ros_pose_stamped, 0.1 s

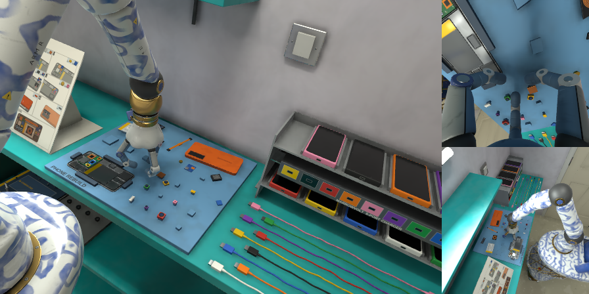R 455 10 837, 0 1 -100, 57 -82 -1, 34, tips 0 -25 132, 21 13 133, -22 13 133. Base. Camera -34 -390 1375, 76 30 -57, 47 -87 17
pose: {position: {x: 0.4551, y: 0.0103, z: 0.8368}, orientation: {x: -0.955, y: -0.297, z: 0.000, w: 0.003}}
gripper: {position: 0.0341}
thumb: {thumb_x: 0.0000, thumb_y: -0.0252, thumb_z: 0.1324}
index: {index_x: 0.0215, index_y: 0.0125, index_z: 0.1325}
middle: {middle_x: -0.0216, middle_y: 0.0127, middle_z: 0.1326}
base: {forward: 0.0000, left: 0.0000, turn_left: 0.000}

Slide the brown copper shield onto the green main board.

pose: {position: {x: 0.4695, y: -0.0264, z: 0.8336}, orientation: {x: -0.967, y: -0.255, z: 0.001, w: -0.001}}
gripper: {position: 0.0340}
thumb: {thumb_x: 0.0000, thumb_y: -0.0251, thumb_z: 0.1324}
index: {index_x: 0.0214, index_y: 0.0120, index_z: 0.1329}
middle: {middle_x: -0.0210, middle_y: 0.0121, middle_z: 0.1330}
base: {forward: -0.0001, left: 0.0001, turn_left: 0.000}
